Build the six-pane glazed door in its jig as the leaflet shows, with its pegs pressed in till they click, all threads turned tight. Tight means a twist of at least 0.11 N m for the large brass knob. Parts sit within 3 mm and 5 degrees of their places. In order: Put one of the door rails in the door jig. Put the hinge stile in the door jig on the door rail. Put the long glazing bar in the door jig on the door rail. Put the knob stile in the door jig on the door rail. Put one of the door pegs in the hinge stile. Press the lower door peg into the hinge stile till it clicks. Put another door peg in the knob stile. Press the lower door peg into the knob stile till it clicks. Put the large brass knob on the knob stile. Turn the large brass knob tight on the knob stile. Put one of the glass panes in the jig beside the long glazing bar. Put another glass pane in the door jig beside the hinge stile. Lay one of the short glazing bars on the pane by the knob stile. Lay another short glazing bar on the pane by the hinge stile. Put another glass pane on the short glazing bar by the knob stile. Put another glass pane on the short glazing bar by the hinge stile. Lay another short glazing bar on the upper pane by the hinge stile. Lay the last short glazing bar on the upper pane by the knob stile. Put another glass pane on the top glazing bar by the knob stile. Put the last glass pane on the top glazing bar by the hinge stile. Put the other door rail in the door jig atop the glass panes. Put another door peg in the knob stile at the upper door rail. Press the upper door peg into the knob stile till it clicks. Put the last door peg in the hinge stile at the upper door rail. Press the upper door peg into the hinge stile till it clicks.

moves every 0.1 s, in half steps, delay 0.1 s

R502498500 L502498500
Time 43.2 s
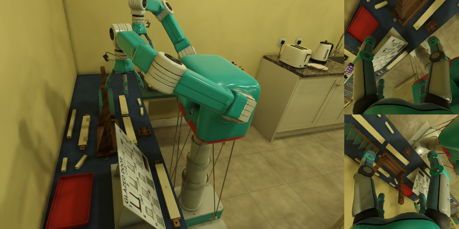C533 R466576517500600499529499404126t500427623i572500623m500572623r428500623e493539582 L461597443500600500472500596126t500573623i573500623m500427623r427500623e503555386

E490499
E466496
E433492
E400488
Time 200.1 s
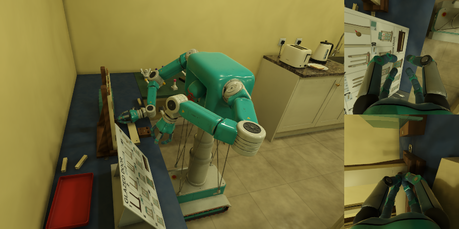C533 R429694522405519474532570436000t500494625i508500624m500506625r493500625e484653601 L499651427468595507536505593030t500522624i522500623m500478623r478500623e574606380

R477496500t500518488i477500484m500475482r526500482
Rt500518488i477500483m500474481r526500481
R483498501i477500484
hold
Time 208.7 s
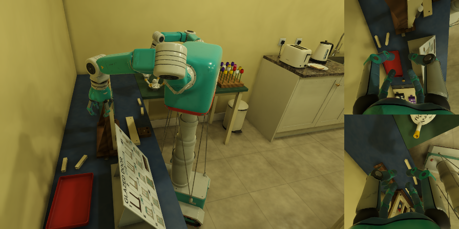C533 R468636626468595495554514417030t500478623i522500623m500522623r479500623e543591671 L437621431488599512567499574043t500528624i528500623m500472623r472500623e505550394

hold
hold
hold
hold
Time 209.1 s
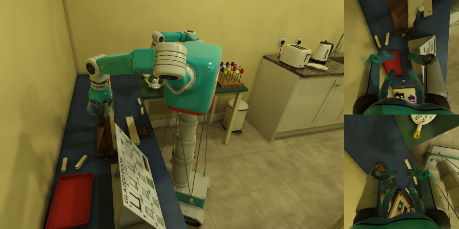C533 R467636626468595495555514417030t500478623i522500623m500522623r479500623e543591671 L437621431489599512567498574043t500528624i528500623m500472623r472500623e505550394

L499500498 B500500500
L500508485500498500500
L503518470
L499534448500496500500
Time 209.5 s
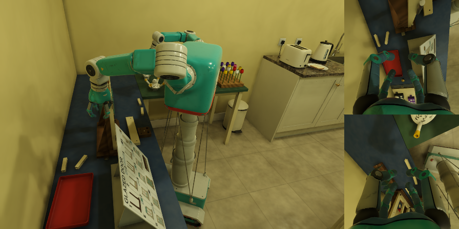C533 R468636626468595495555514417030t500478623i522500623m500522623r479500623e543591671 L437623428488599512566498575043t500528624i528500623m500472623r472500623e506550394

L494548431499496498500
L496554416499496498500
L500558408499496498500
L501558406498496499500
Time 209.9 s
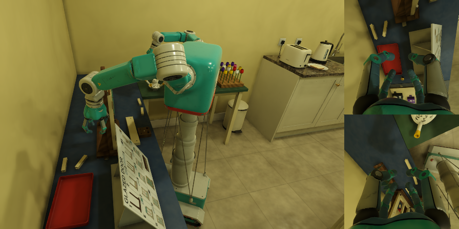C533 R467636626468595495555514417030t500478623i522500623m500522623r479500623e543591671 L436635411489599512564497577043t500528624i528500623m500472623r472500623e506551393

L501558406498496499500
L503558405498496499500
L503556405497494497500
L503556405497494497500
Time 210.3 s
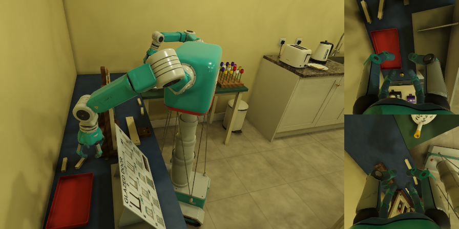C533 R467636626468595495555514417030t500478623i522500623m500522623r479500623e543591671 L435648391491599510561497579043t500528624i528500623m500472623r472500623e501557391

L503556407497496497500
L505556405497496497500
L505554407497494497500
L505556407495494497500
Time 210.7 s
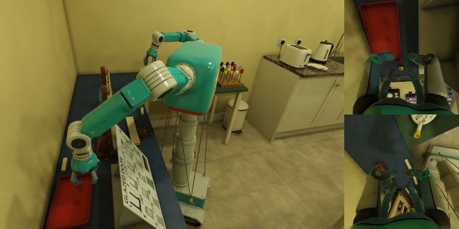C533 R467636626468595495555514417030t500478623i522500623m500522623r479500623e543591671 L436660370493599509558497582043t500528624i528500623m500472623r472500623e495566388

L503560407495494497500
L504562409495492497500
L503564413494492495500
L504566424493490496500
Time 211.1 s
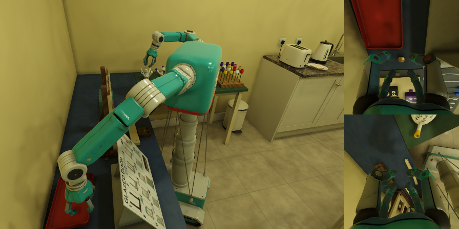C533 R467636626468595495555514417030t500478623i522500623m500522623r479500623e543591671 L437674350495600506553498585043t500528624i528500623m500472623r472500623e487583386

L502564437493490496500
L501550460494492495500
L501536481494494495500
R502498501 L502518491495496497500
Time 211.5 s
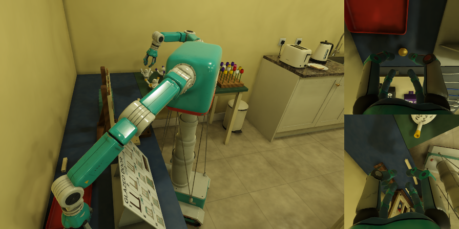C533 R467636626468595495555514417030t500478623i522500623m500522623r479500623e543591671 L437685342498600502549499587043t500528624i528500623m500472623r472500623e481598388

hold
hold
hold
hold
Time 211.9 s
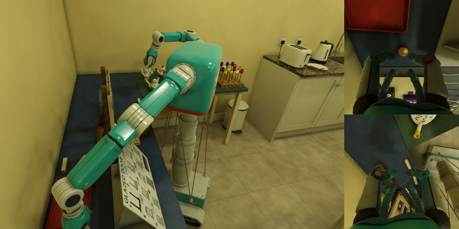C533 R467636626468595495555514417030t500478623i522500623m500522623r479500623e543591671 L437687341499600501547500588043t500528624i528500623m500472623r472500623e480601389

R499498498 L503512503
L504530507
L505542509
L502542508
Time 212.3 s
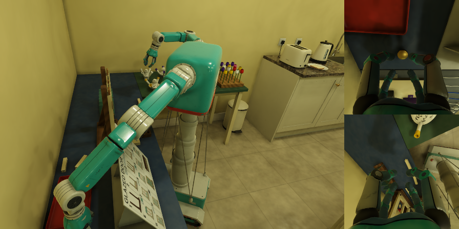C533 R467636626468595495555514417030t500478623i522500623m500522623r479500623e543591671 L437693342499600501548500588043t500528624i528500623m500472623r472500623e480605390

L502538506
L502530501
L502518499
hold
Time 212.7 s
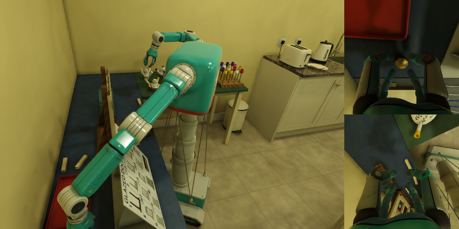C533 R467636626468595495555514417030t500478623i522500623m500522623r479500623e543591671 L437700343499600501548500588043t500528624i528500623m500472623r472500623e478613393

hold
Lt500495500i496500500m500505500r505500500
Lt500494500i495500500
Lt500494500m500505500r505500500
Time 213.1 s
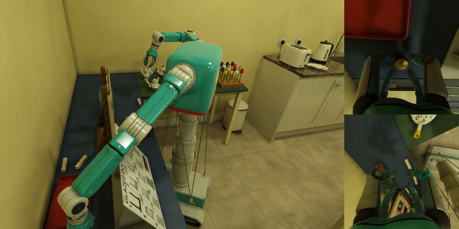C533 R467636626468595495555514417030t500478623i522500623m500522623r479500623e543591671 L437700343499600501548500588036t500525624i526500623m500474623r475500623e478613393

Lt500494500i495500500m500506500r506500500
Lt500494500i495500500m500505500r505500500
Lt500494500i495500500m500506500r506500500
Lt500494500i495500500m500506500r506500500
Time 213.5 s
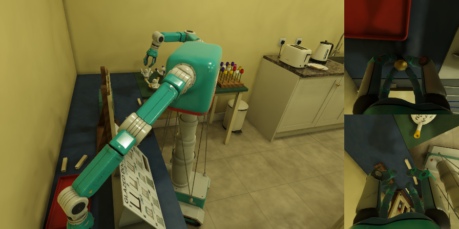C533 R467636626468595495555514417030t500478623i522500623m500522623r479500623e543591671 L437700343499600501548500588026t500519624i521500623m500479623r480500623e478613393

Lt500499500i499500500m500501500r506500500
Lt500500499r504500500
Lt500489495i487500494m500515493r512500494
Lt500481490i476500487m500525486r522500486
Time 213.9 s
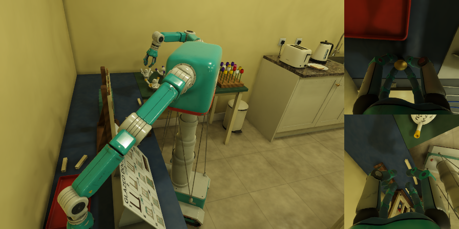C533 R467636626468595495555514417030t500478623i522500623m500522623r479500623e543591671 L437700343499600501548500588025t500518624i521500624m500480624r483500624e478613393

Lt500481490i475500487m500525486r523500486
L502496499r521500487
L502486499
L500474500i477500487
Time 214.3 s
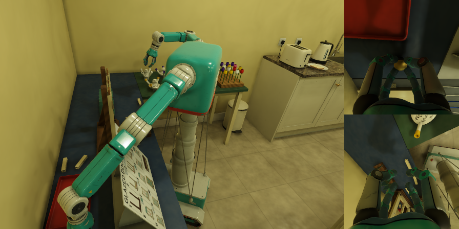C533 R467636626468595495555514417030t500478623i522500623m500522623r479500623e543591671 L437699343499600501548500588021t500516623i519500623m500481623r484500623e479612392

L500460500
L502454499
L502456499
L500468500
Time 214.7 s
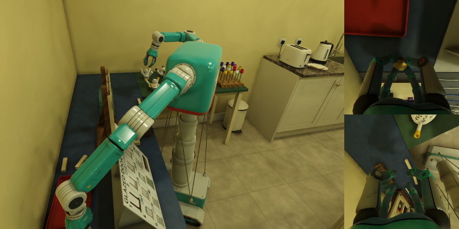C533 R467636626468595495555514417030t500478623i522500623m500522623r479500623e543591671 L437691343499600500548500588021t500516623i519500623m500481623r484500623e481602389

L500482500
hold
L502498499502500499500
hold
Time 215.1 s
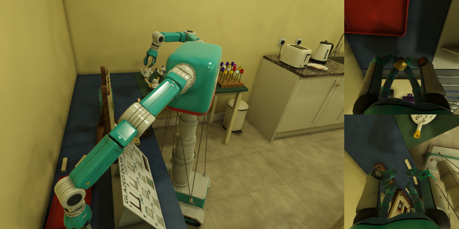C533 R467636626468595495555514417030t500478623i522500623m500522623r479500623e543591671 L437689343499600501548500588021t500516623i519500623m500481623r484500623e482600388

hold
L501482504
L500466513
L496452535
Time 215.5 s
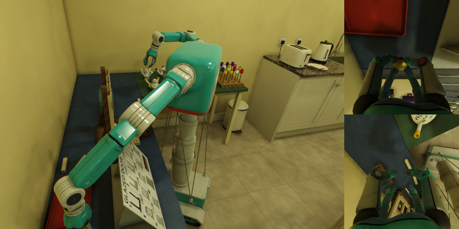C533 R467636626468595495555514417030t500478623i522500623m500522623r479500623e543591671 L437685344499600501548499588021t500516623i519500623m500481623r484500623e482596388

L490448557501500502500m501524487
L486446577m501524487
L481450589m501524487
L480454594m502524487
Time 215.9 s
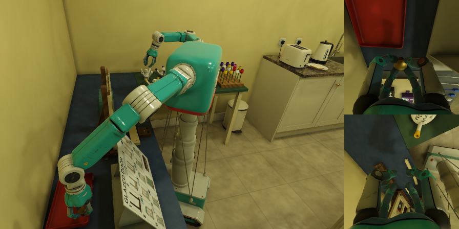C533 R467636626468595495555514417030t500478623i522500623m500522623r479500623e543591671 L435676357499600501548500588021t500516623i519500623m500481623r484500623e486583387

L481458598m502524487
L481460598m502524487
L481460596m502524487
L479460598502500501500m502524487
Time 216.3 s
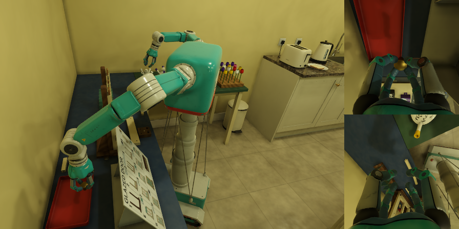C533 R467636626468595495555514417030t500478623i522500623m500522623r479500623e543591671 L430666381499600501548500588021t500516623i519500623m500481623r485500623e490572388

L479460598m502524487
L479462598m502524487
L479462596m502524486
L479460598m502524486
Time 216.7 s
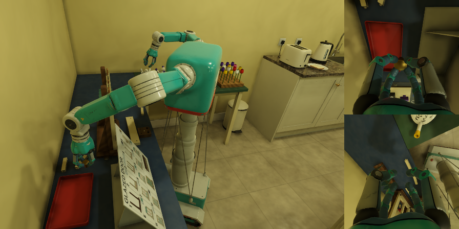C533 R467636626468595495555514417030t500478623i522500623m500522623r479500623e543591671 L426658402498600502548499588021t500516623i519500623m500481623r485500623e489571388

L479460598m502524486
L479460598i476500487m502524487
L479462596m502524487
L479464590m502524486
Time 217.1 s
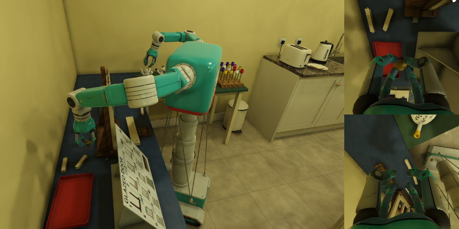C533 R467636626468595495555514417030t500478623i522500623m500522623r479500623e543591671 L421650423498600502548499588021t500516623i519500623m500482623r484500623e483574390

L482468579t501483491m502524486
L487474560m503524486
L491482540m503524486
L498490520t501483491m503524487
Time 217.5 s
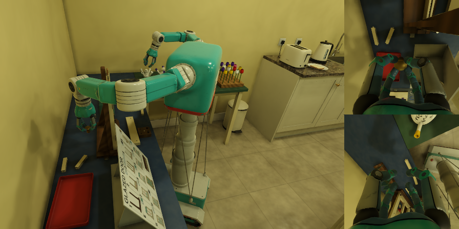C533 R467636626468595495555514417030t500478623i522500623m500522623r479500623e543591671 L418645435498600502548499588021t500516623i519500623m500482623r484500623e477578392

Lt501483491m503524487
Lt501483491m503524487
Lt501483491m503524487
R502496499 Lt501483491m503524487
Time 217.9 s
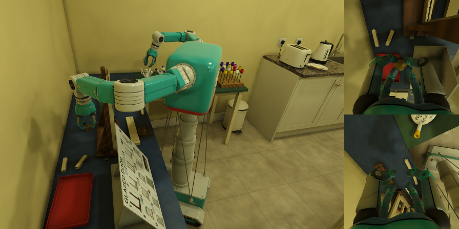C533 R467636626468595495555514417030t500478623i522500623m500522623r479500623e543591671 L418645437498600502548499588021t500516623i519500623m500482623r484500623e475579393

R502490499e500496500 L500492500t501483491m503524487e500496500
R502480499e500488500 L500480500t501483491m503524487e501490498
R501468502e500478500 L502468499t501483491m503524487e501480498
R501458502e500468500 L501458498t501483491m503524487e501472498
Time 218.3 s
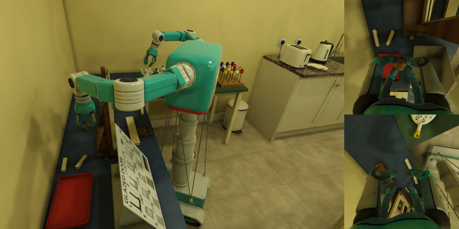C533 R467632626468595495555514417030t500478623i522500623m500522623r479500623e543589671 L418641437498600502548499588021t500516623i519500623m500482623r484500623e475576392

R502450499e500462500 L502450499t501483491m503524487e501466498
R502444499e500458500 L502444499t501483491i476499486m503524487e501460498
R502448499e500458500 L502448499t501483491m503524487e501460498
R502450499e500458500 L500450500t501483491m504524487e501460498
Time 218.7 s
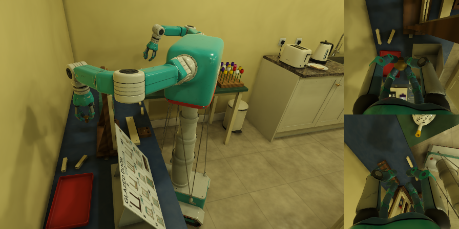C533 R467621626468595495555514417030t500478623i522500623m500522623r479500623e543580671 L418630437498600502548499588021t500516623i519500623m500482623r484500623e476568392

R500454500e500460500 L500454500t501483491m504524487e500460500
R500458500e500464500 L502456499t501483491m504524487e502464499
R502464499e500470500 L502464499t501483491m504524487e501472498
R502462499e500466500 L502462499t501483491m504524487e499470498
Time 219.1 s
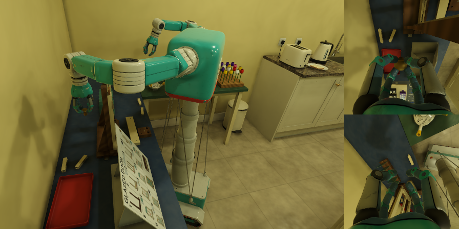C533 R467614626468595495555514417030t500478623i522500623m500522623r479500623e543573671 L418622437498600502548499588021t500516623i519500623m500482623r484500623e476562392

R502454499e500460500 L502454499t501483491m504524487e501460498
R502454499e500458500 L502452499t501483491m504524487e500458500
R502458499e500462500 L502456501t501483491m504524487e500464500
R500462500e500466500 L500462500t501483491m504524487e500470500
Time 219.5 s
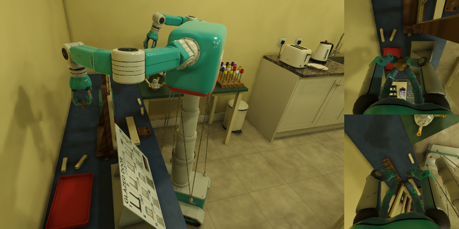C533 R467605626468595495555514417030t500478623i522500623m500522623r479500623e543565670 L418613437498600502548499588021t500516623i519500623m500482623r484500623e476554392

R500464500e500470500 L500466500t501484491m504524487e501472498
R502462499e500468500 L502462499m504524487e499470498
R502456499e500462500 L502456499m504524487e501464498
R502458499e500460500 L502458499t501484492m504524487e501462498
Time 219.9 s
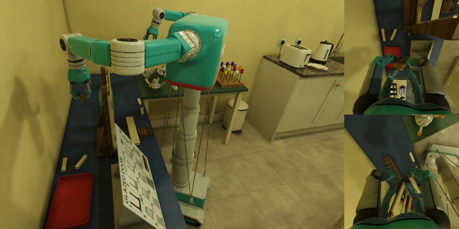C533 R467596626468595495555514417030t500478623i522500623m500522623r479500623e543556670 L418604437498600502548499588021t500516623i519500623m500482623r484500623e476546392

R502466499e502464499 L502466499t501484492m504524487e500468500
R502480499e502480499 L502478499t501484492m504524487e500482500
Lt501483491m504524487e498498501
Lt501483491i475499486m504524487
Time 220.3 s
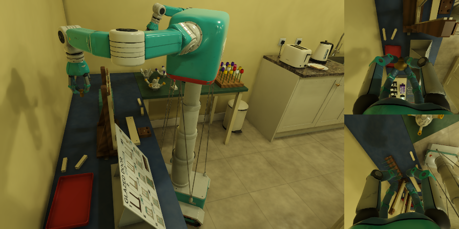C533 R467591626468595495555514417030t500478623i522500623m500522623r479500623e543551670 L418600437498600502548499588021t500516623i519500623m500482623r484500623e476541392

Lt501483492m504524487
Lt501484492m504524487
Lt501484492m504524487
Lt501483491m504524487 B500500499
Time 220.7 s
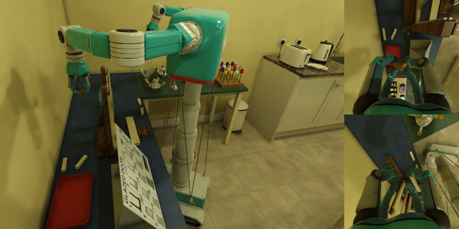C533 R467591626468595495555514417030t500478623i522500623m500522623r479500623e543551670 L418600437498600502548499588021t500516624i519500623m500482623r484500623e476541392

Lt501483491m504524487 B497500493
Lt501483491m504524487 B492500481
R506494500 L504496501t501483491m504524487 B487500466
Lt501483491i475499485m504524487 B482500453
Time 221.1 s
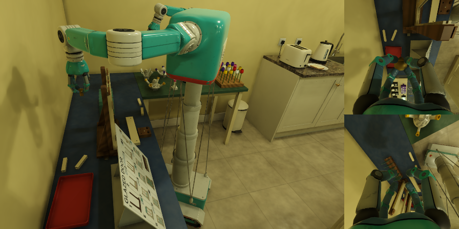C533 R472592627468595496552513416030t500478623i522500623m500522623r479500623e547551670 L416600440499600502551499586021t500516624i519500623m500482623r484500623e475541392

R506496500 L504496501t501483491m504524487 B477499442
Lt501483491m504524487 B474498431
R503498501 Lt501483491m504524487 B472497420
L499496503t501483491m504524487 B469497408
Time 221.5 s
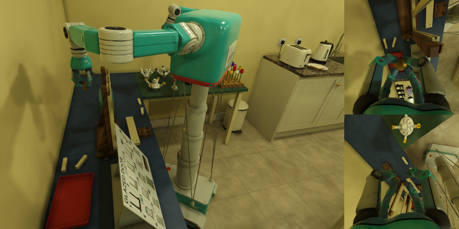C533 R500591632468595501538514409030t500478623i522500623m500522623r479500623e583550661 L415600455499600502564499577021t500516624i519500623m500482623r484500623e464542400

L501496502t501483491m504524487 B469496401
R503496498500502500500 Lt501483491m504524487 B469495399
Lt501483491m504524487r520499488 B470493400
Lt501483491m504524487 B472493403
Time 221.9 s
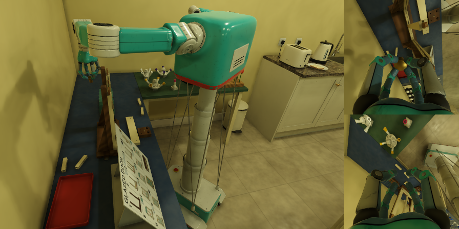C533 R535591632469595507518513403030t500478623i522500623m500522623r479500623e621550644 L416600477499600502578499563021t500516624i519500623m500482623r484500623e452542413

Lt501483491m504524487 B475491410
Lt501483491m505524487 B479490420
Lt501483491m505524487 B483488432
R497500503 L499498501t501483491m505524487 B488487447
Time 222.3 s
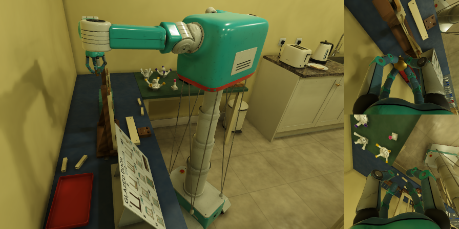C533 R558591629470595512504514401030t500478623i522500623m500522623r479500623e642550631 L418600493499600503586499551021t500516624i519500623m500482623r484500623e445542423

Lt501482490i474499484m505525486r522499487 B493486464
R497498500 L500498497t501482489i473499483m505526485r522499486
R494498501500498500500 Lt501481490m505526485r523499486
R497496498 L499498494t501481489i472499482m505527484r523499485
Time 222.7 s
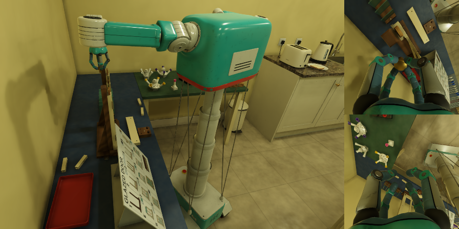C533 R567591630471595514497513401030t500478623i522500623m500522623r479500623e654551622 L417600504500600502590499544021t500516623i519500623m500482623r484500623e439542433

Lt501481489m505527484r524499485
Lt501481488i471499481m505528483r524499484
Lt501480489m504528483r525499484
Lt501480488i470499480m504529482r525499483
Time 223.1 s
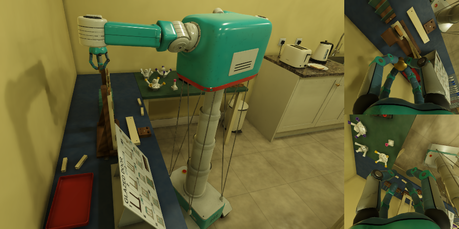C533 R567591629471595514497514401030t500478623i522500623m500522623r479500623e654551622 L417600503500600503590499544020t500516623i519500623m500482623r484500623e439542433

Lt501480488i470499480m504529482r525499483
L502496497t501480488i470499480m505529482r525499483
Lt501480488i470499480m505529482 B500500500
Lt501480488i470499480m505529482r525499484e500520497
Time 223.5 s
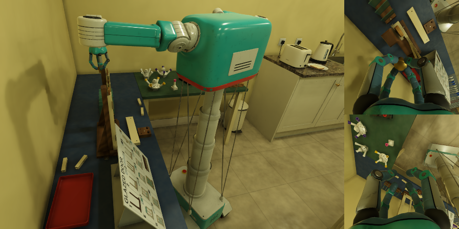C533 R567591629471595514497514401030t500478623i522500623m500522623r479500623e654551622 L417600503499600503590499544020t500516623i519500623m500482623r485500623e438541433

L499500504t501480489i470499480m505529482r525499484e498536499
Re500504500 Lt501480489i470499480m505529482r525499484e500548500
Lt501480489i470499480m505529482r525499484e499554504
Lt501480488i470499480m505529482r525499484e502562504
